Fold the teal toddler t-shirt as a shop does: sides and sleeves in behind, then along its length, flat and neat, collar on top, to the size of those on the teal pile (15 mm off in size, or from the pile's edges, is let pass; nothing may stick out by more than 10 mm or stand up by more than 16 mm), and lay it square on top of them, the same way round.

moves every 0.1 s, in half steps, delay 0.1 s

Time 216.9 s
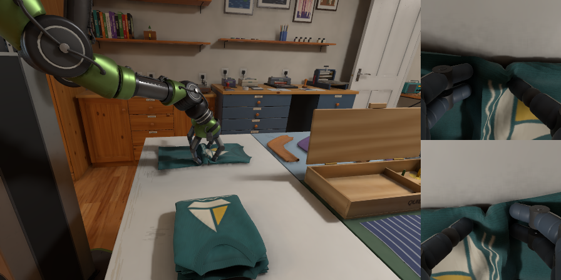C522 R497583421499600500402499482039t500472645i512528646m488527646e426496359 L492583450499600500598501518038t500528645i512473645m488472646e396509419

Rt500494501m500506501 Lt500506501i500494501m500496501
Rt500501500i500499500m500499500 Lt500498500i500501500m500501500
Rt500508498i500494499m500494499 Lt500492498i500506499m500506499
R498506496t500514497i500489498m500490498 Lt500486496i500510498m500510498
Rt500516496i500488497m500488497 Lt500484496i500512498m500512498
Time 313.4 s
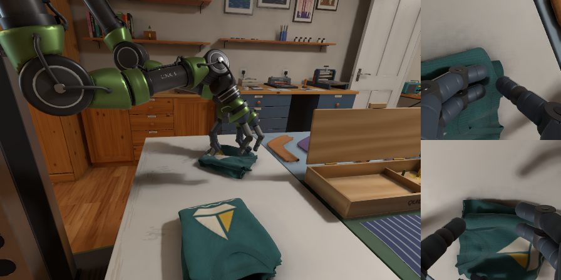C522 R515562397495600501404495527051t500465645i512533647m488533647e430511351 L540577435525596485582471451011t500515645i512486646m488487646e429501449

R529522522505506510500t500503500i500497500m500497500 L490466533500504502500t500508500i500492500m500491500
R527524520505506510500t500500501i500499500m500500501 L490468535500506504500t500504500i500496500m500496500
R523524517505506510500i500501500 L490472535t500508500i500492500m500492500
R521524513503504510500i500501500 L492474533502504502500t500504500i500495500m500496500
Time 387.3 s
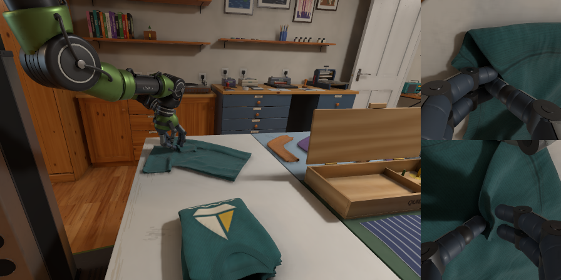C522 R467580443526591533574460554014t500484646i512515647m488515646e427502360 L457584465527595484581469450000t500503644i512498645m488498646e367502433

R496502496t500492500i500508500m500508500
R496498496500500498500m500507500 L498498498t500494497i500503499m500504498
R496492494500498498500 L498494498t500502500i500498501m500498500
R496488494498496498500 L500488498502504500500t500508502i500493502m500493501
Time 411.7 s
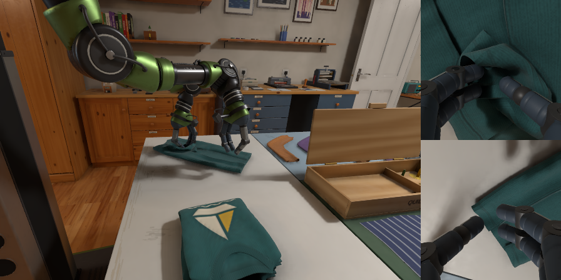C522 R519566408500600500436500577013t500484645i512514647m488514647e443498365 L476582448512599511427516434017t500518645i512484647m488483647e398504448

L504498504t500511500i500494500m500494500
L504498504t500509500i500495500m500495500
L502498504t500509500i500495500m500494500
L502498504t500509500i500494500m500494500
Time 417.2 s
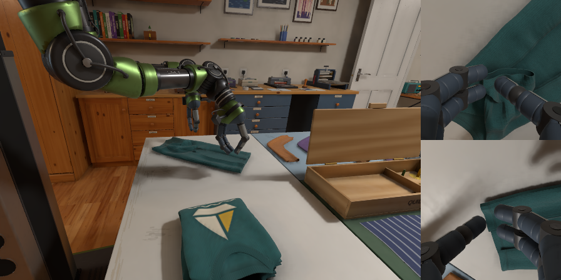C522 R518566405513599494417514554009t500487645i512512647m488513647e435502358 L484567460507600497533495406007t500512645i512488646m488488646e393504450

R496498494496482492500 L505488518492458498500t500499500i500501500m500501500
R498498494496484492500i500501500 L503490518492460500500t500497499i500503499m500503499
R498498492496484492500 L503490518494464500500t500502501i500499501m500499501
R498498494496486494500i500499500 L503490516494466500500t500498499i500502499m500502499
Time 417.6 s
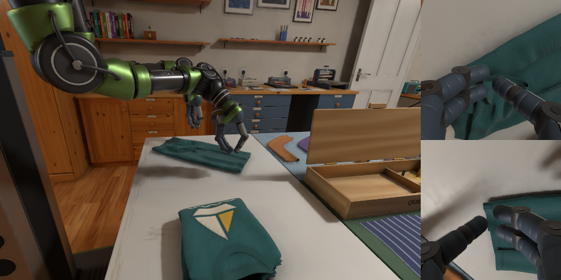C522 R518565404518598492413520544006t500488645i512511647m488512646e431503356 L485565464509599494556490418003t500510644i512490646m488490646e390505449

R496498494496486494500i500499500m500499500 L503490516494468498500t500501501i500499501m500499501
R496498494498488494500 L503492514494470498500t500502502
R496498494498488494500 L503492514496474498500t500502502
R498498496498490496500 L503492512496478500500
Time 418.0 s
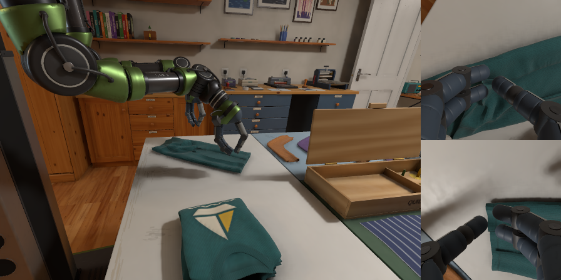C522 R518565403522597491410524536006t500488645i512510646m488511647e429503354 L486563467510599492571487431003t500510645i512490646m488490646e388505449

L500494508498486500500
L498498502500492500500
L498500500
hold
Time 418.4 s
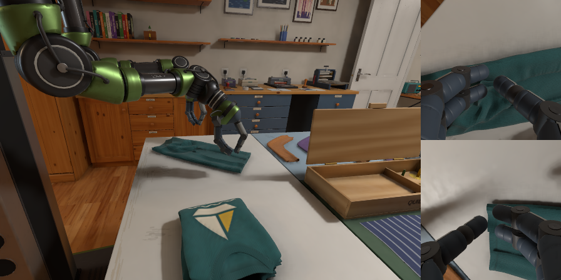C522 R518565403524597491409526532006t500488645i512510646m488511646e428504352 L486563468511599491578486439005t500511646i512489647m488489647e387505449

hold
B500501500
B497509500
B493523500
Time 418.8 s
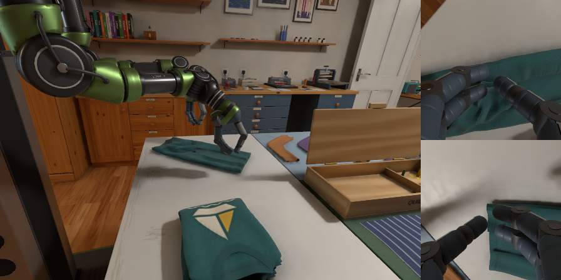C522 R518565403524597491409526532006t500488645i512510646m488511646e428504352 L486563469511599492578486440005t500511646i512489647m488489647e387505449

B489537500
B488542500
B489538500
B493525500
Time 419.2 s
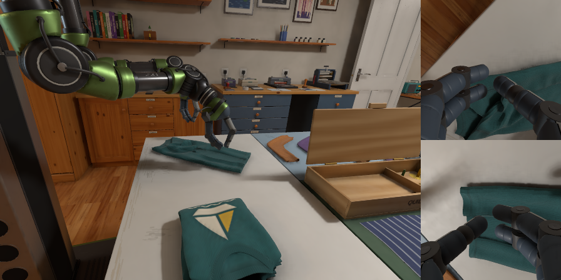C522 R509565416524597491409526532006t500488645i512510646m488511646e420504364 L477563482511599491578486440005t500511646i512489647m488489647e379505459

hold
hold
hold
hold
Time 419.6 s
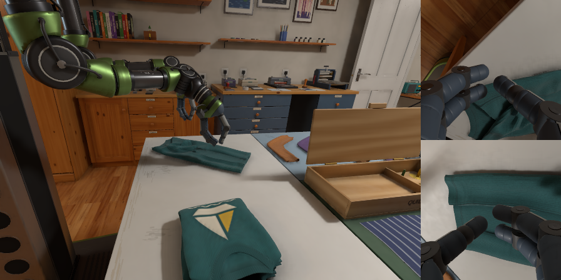C522 R507565419524597491409526532006t500488645i512510646m488511646e417504369 L475563485511599492578486440005t500511646i512489647m488489647e376505465

hold
hold
hold
hold
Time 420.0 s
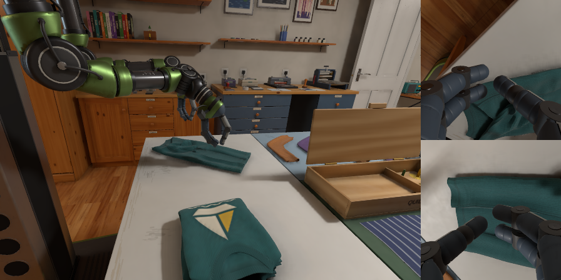C522 R507565419524597491409526532006t500488645i512510646m488511646e417504369 L475563485511599491578486440005t500511646i512489647m488489647e376505465

hold
hold
hold
hold
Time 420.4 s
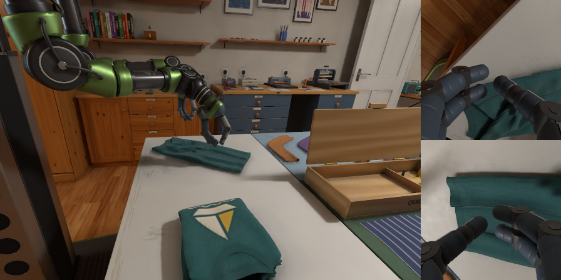C522 R507565419524597491409526532006t500488645i512510646m488511646e417504369 L475563485511599492578486440005t500511646i512489647m488489647e376505465

hold
Re500506500 L498498500e502506500
Re500516500 Le502516500
R500498498e500526498 L500496498e502526500
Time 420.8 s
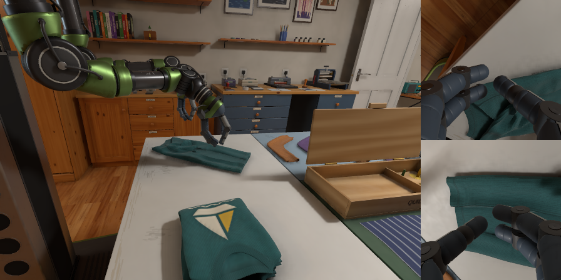C522 R507565419524597491409526532006t500488645i512510646m488511646e417504369 L475563485511599491578486440005t500511646i512489647m488489647e376505465

Re498534498 Le500534500
Re498540498 Le502540500
Re500546500 Le502546502
R498496500e500548500 Le504548502
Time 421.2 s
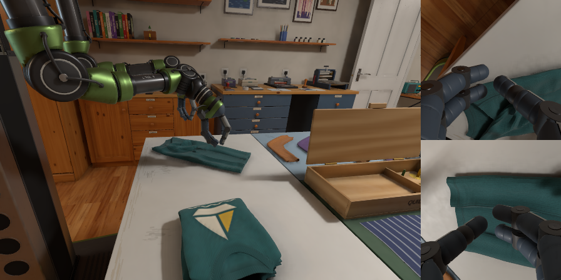C522 R507565419524597492409526532006t500488645i512510646m488511646e416509369 L475563485511599492578486439005t500511646i512489647m488489647e376510465

Re500548500 Le504548502
Re502546502 Le506546502
R498500498e502544502 L498500498e506544504
Re502538502 Le506538504
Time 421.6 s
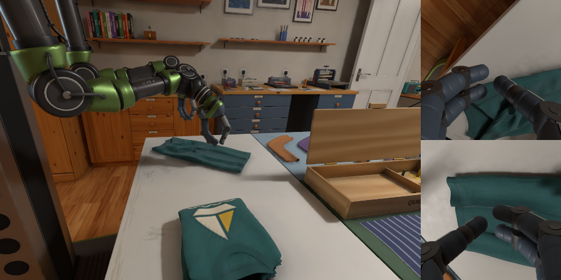C522 R507565419524597491409526532006t500488645i512510646m488511646e416517368 L475562485511599492578486440005t500511646i512489647m488489647e376518465

Re502530502 Le506530502
L498500500
hold
hold
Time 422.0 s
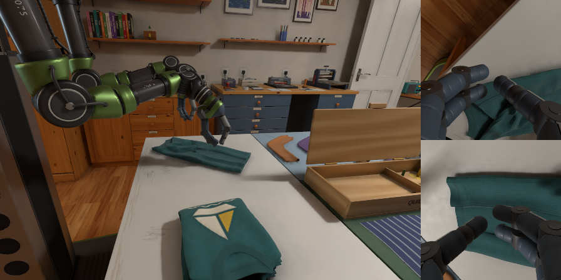C522 R507565419524597492409526532006t500488645i512510646m488511646e416523369 L475563485511599492578486440005t500511646i512489647m488489647e377524465

hold
R482502505500500498500 L498502492498500498500
R465502510498500496500 L495504484498498496500
R447502517498500494500t500503499i500498499m500497499 L495506478496498492500
R439502520498500494500t500499500i500501500m500501500 L493506476496496492500i500501500
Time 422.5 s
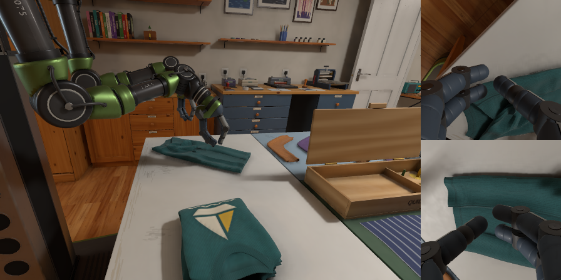C522 R505565420525596491409527532006t500488645i512510646m488511646e415523368 L475563484512599491578485440005t500511646i512489647m488489647e376524465

R431504520498502492500t500503499i500498499m500498499 L492508474493496490500
R429506522498502492500t500499500i500501500m500501500 L492510472493496490500
R427506524498500492500t500503499i500498499m500498499 L492512470491498488500
R427508524498500492500t500498501i500502501m500501501 L494514470491498488500t500499500m500501500
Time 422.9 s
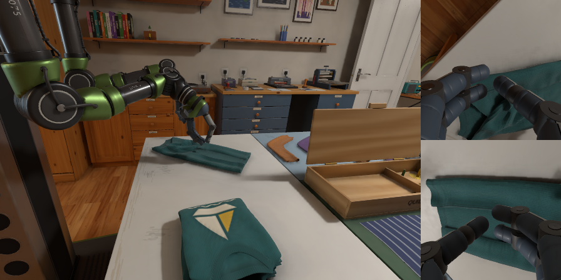C522 R493566424530595489411532532003t500489645i512510646m488510646e411524365 L474565480517598488579479442004t500511646i512490647m488489647e372524463

R427508526498500492500t500502500i500499500m500499500 L492516470491496488500
R427512524495502490500t500501501i500499501m500499501 L492516472491496488500t500495500i500504500m500504500
R429512526495502490500t500504500i500496500m500496500 L492516472491496486500t500494500i500505500m500505500
R433514526495500490500t500504500m500496500 L492518474491496486500i500505500m500505500
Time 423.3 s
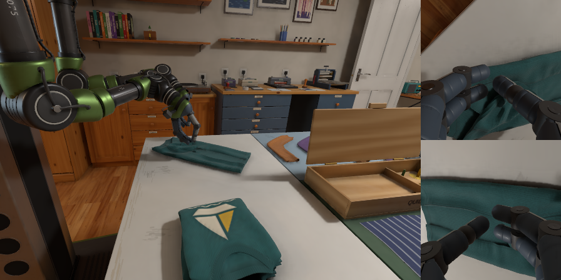C522 R481567428535593487413537532002t500490645i512509646m488510646e408524363 L473567475524596483578471445002t500510646i512491647m488491647e366524461

R437516526498500492500t500504500i500495500m500495500 L492520474491496488500t500496498i500502499m500503499
R443518523498500492500t500503499i500498499m500498499 L493520476491496488500t500494497i500504498m500504498
R447520521498502492500t500507497i500495498m500495498 L495520478493496488500t500493497i500506498m500506498
R453520521498502492500t500511494i500491496m500491496 L495520480493496488500t500491496i500508497m500508497
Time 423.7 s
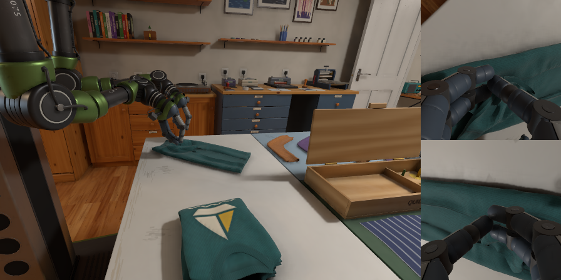C522 R470570432540590485415543531000t500494645i512505646m488505646e408524363 L473571470532592479577462449000t500505645i512495646m488495646e361523459

R459520518498500492500t500509496i500493497m500493497 L495522484493496488500t500498499i500502499m500502499
R467522516498500492500t500501500i500499500m500499500 L495522486493496490500t500499500i500501500m500501500
R473522514498500494500 L495520488493496490500
R479522513498500494500 L495520490494496492500t500498499
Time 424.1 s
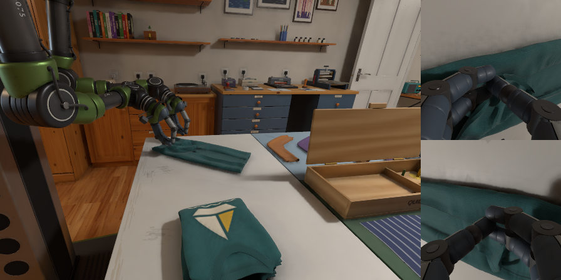C522 R463574436545588483418548531000t500496644i512504645m488504646e408524366 L472574468539589476575455452000t500504645i512496646m488496646e358523458

R483522513498500494500 L496520492496498492500t500499499
R487522511 L498520494496498492500i500501499
R490520509498502496500 L498518494
R494518506 L498516496496498496500t500498499i500501499
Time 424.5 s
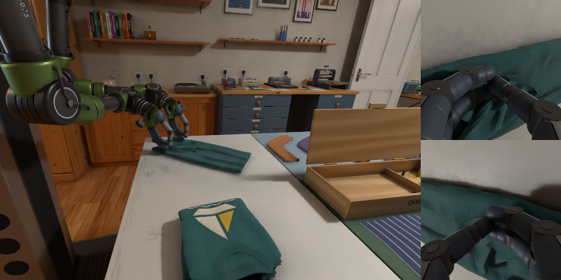C522 R460578438548586482420551530000t500496645i512504646m488504646e408524369 L472578466543587474574450455000t500505645i512495647m488495647e356522457

R496516504t500506497i500495498m500495498 L498514496498498496500i500502499m500502499
R498516504500500498500t500510495i500492496m500492496 L498512498t500497499
R498510500t500510495i500491496m500491496 L500508500500500498500t500492497i500505498m500506497
R496504496 L502504504t500488494i500509496m500509495
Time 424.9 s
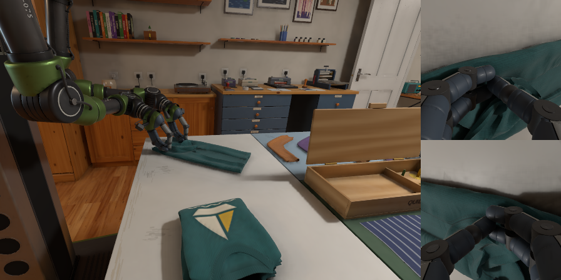C522 R459581439549585481421553530000t500497644i512504646m488504646e408523372 L472581466545585473573447457000t500505645i512495646m488496647e356522457

R495502490 L502500506t500488494i500509496
R495502488i500493497 L502500508i500509496m500509496
R495502488 L502500508
R493500490 L502500506
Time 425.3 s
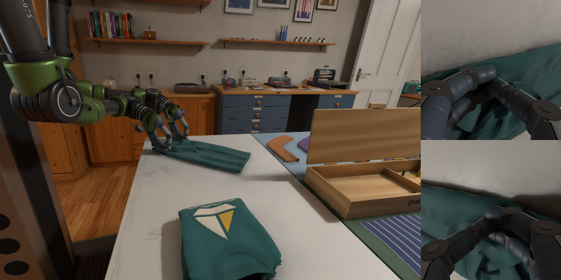C522 R459582438550585481421553530000t500497644i512503645m488503646e408523371 L472582467546585473573447457000t500502644i512497646m488497646e357523457

R496502494 L502504504
R496504496 L500506500
R498504498
hold
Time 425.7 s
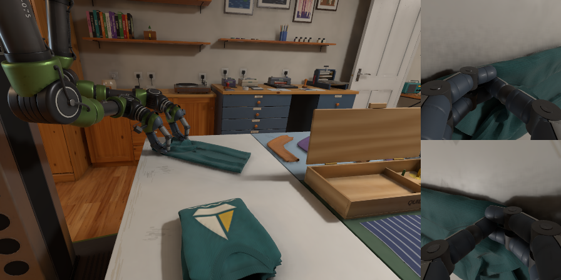C522 R458582437550585481421553530000t500497644i512503645m488503646e407524370 L473582468545585473573447457000t500502644i512497646m488497646e358523457

hold
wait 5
R500504498 L498504500
R500510498 L498508500
R498516498 L498512498
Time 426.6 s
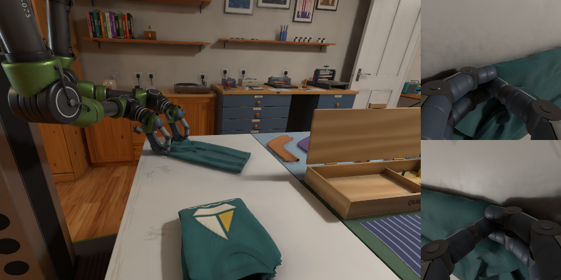C522 R458583437550585481421553530000t500497644i512503645m488503646e407524370 L473583468545585473573447457000t500502644i512497646m488497646e358523457

R498516498 L500512498
R498516498 L500512498
R500516498 L500512498
Rt500510495 L500512498
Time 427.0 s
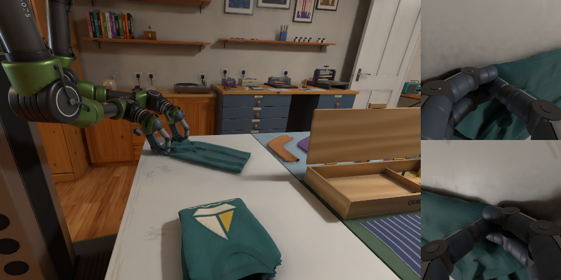C522 R458584438550585481421553530000t500496644i512500644m488500644e408523371 L473584468546585473573447457000t500503644i512498645m488498645e359523457

Rm500496498 L500514498
R504514496 L500514498
L500516498
R504516496
hold
L502516498
hold
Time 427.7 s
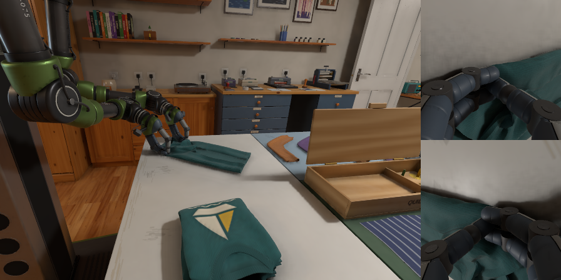C522 R457585438550585482421553531000t500495644i512499644m488499644e408523371 L473584468546584473572447457000t500504645i512500644m488500644e359523457

hold
L502518498
hold
L502516498
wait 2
R506506496 L504506496
R508496494 L506496496
R514486491 L512486491
R519478487 L519478489
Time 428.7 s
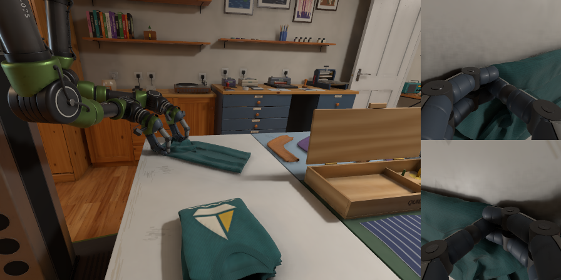C522 R458584437550585481421553530000t500496644i512501645m488501645e408524371 L473584468546585473573447457000t500503644i512499645m488499645e359523457

R527474482 L529474484
R533474480500500500500 L535476482
R541482476 L541482478
R545490473 L543492477
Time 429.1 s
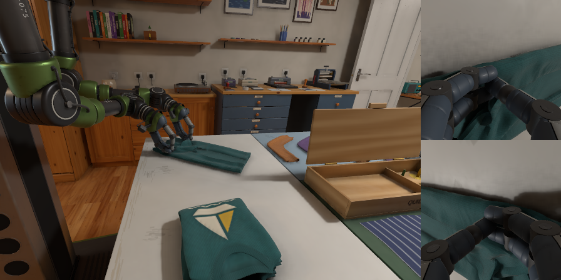C522 R463580435549585481421553530000t500497644i512502645m488502645e408524368 L478580465545585473573447456000t500502644i512498645m488498646e361523459

R545502473 L545502477500500500500
R541510476 L541512480
R533520480 L533520482
R525524484498500500500 L523526485
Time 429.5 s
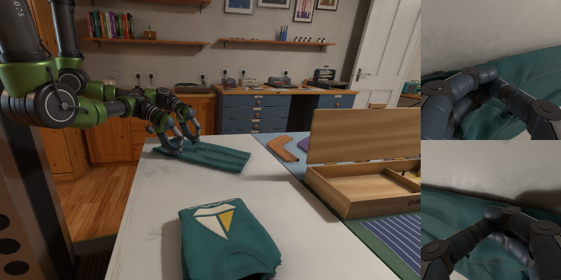C522 R471581431549585481420553530000t500497644i512502645m488502645e408524365 L486581462545585473573447457000t500502644i512498645m488498646e366524462

R515528489 L516526491
R508526494 L508526496
R502518496 L504518498
Ri500494497
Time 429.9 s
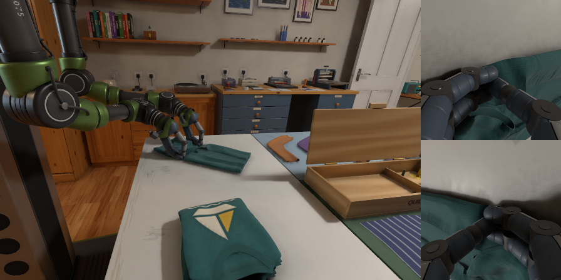C522 R474584429549585480421553530000t500497644i512502645m488501644e408524366 L489584461546585473573447457000t500503644i512499645m488499645e370524463

hold
hold
hold
hold
R502512496 L500514498
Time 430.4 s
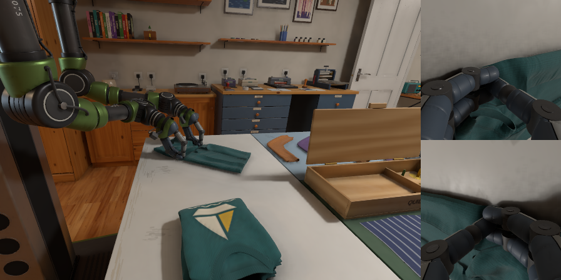C522 R474585429549585481421553530000t500496644i512501644m488500644e408524366 L489584461546585473573447457000t500503644i512499644m488500645e370524463

R502514496 L500516498
R502516496
hold
R502516496
L502518498
R504518496
hold
R504516496
hold
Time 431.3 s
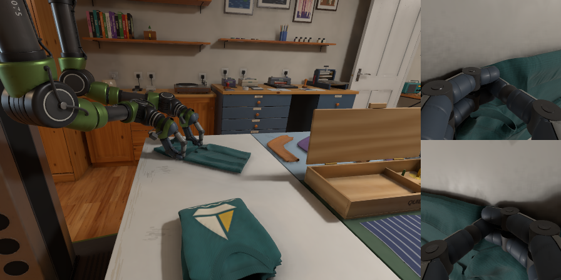C522 R473585429550585481421553530000t500496644i512500644m488499643e409524366 L489584461546585473573447457000t500503644i512500644m488500644e371524463

R504518496
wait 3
R504516496
hold
hold
R506506494 L504508496
R508498494 L506498496
R515488489 L514488491500500502500
R521480487 L521480489
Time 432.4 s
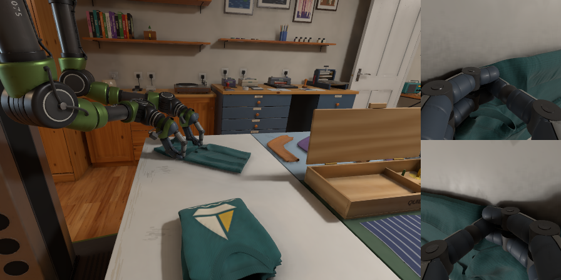C522 R474584429549585481421553530000t500496644i512501644m488500644e408524365 L489584461546585473573447457000t500503644i512499645m488499645e370524463

R531474482 L531476484
R537474478 L537476480
R545480475 L545482475
R549490473 L549492475
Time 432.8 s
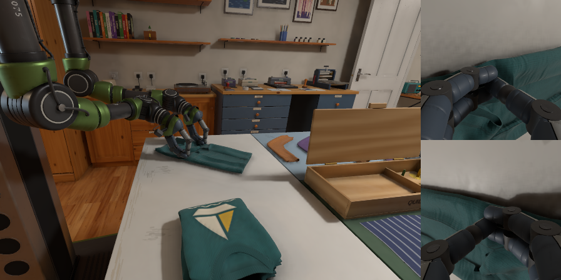C522 R479581426549585480420552530000t500497643i512502645m488502645e408524364 L494581458545585473573448457000t500502644i512498645m488498646e374524464

R551502473 L549504475
R547512475 L547512477
R537520480 L539520482
R527524484502498498500 L527524486
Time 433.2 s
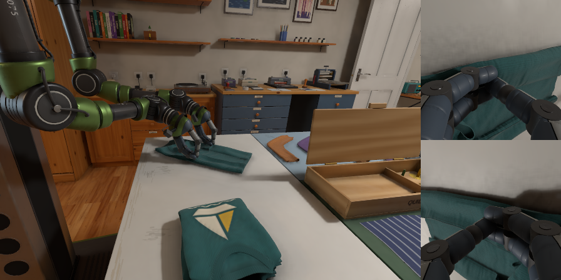C522 R488580422549585480420552530000t500497643i512502645m488502645e409524363 L503581454545585473573448457000t500502644i512498645m488498646e382524465

R515526489 L516526491
R508526492 L508526494
R504518496500500500500 L502522496
R502514498
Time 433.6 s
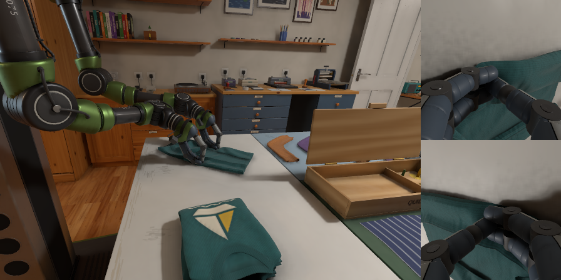C522 R492584420550585481420553529000t500497643i512502645m488501644e409524363 L507584453545585473573447457000t500502644i512499645m488499645e386523465

hold
hold
hold
R502514496
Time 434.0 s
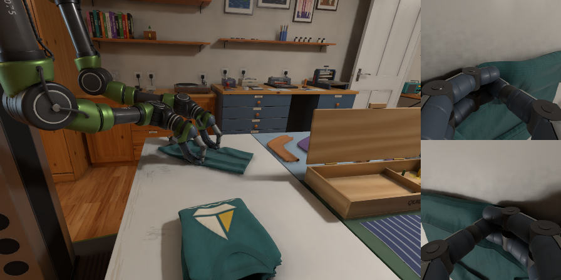C522 R492585420549585481420553530000t500497644i512501644m488500644e409524364 L507584453546585473573447457000t500503644i512500644m488501644e387523465

R502516496
hold
R504518496 L500520496
hold
R504518496
L502518496
hold
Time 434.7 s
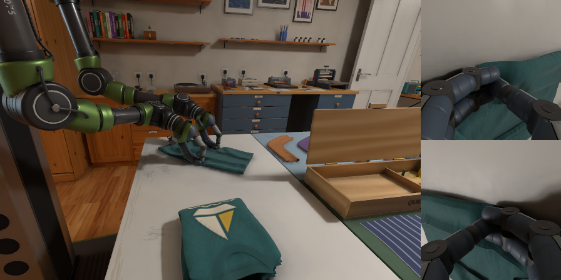C522 R492585420550585482421553530000t500496644i512500644m488499644e409524364 L507584453546585473573447457000t500503644i512500644m488501644e387523465

R504518496
L502520498
hold
R504520496
hold
L500518496
R504518496
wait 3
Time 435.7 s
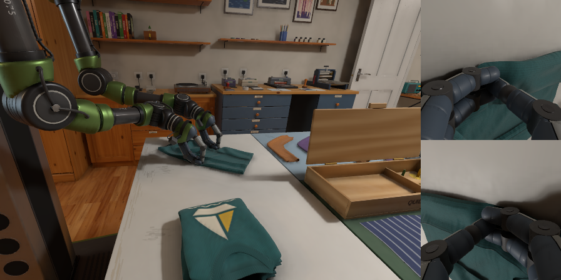C522 R491585420550585482421553530000t500496644i512500644m488499643e409524364 L507584453546585473573447457000t500503644i512500644m488501644e387523465

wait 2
R506508496 L504510496
R510498493 L506500496
R517488491 L514490491
R523480487 L521480487
R533476482 L533476482
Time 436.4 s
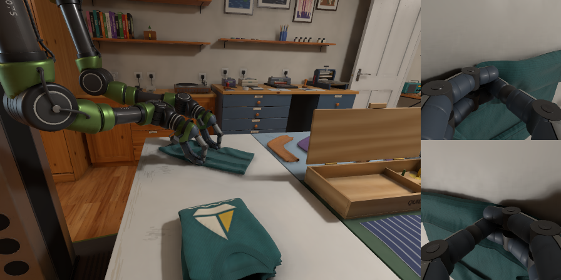C522 R493584420549585481420552530000t500497643i512502645m488501645e409524363 L509583452545585473573448457000t500503644i512498645m488499645e387523465

R539474480 L541476478502500500500
R547482475 L547484475
R553490475 L551490473
R552502473 L553502475
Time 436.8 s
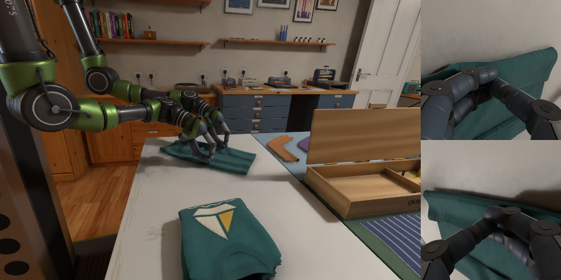C522 R501580416549585481420552530000t500497643i512502645m488502645e410524363 L516580448545585473573448456000t500502644i512498645m488498645e393522465

R551512475 L549512475
R541520480 L541520480
R531524484t500503499i500498500m500498500 L529526484
R517526491t500507497i500496498m500496498 L517526489
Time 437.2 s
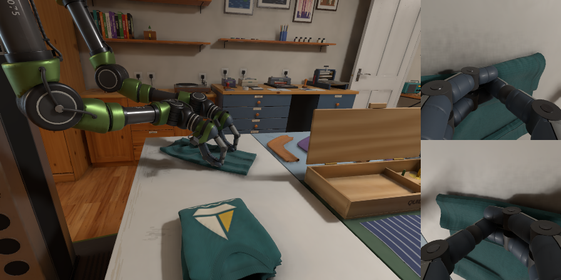C522 R510582412549585481420552530000t500497643i512502645m488502645e412524365 L525582444544586473573448456000t500502644i512498645m488498645e403520465

R508526494t500509496i500493497m500494497 L508526494
R502518498m500493497 L500520498
hold
L500518498
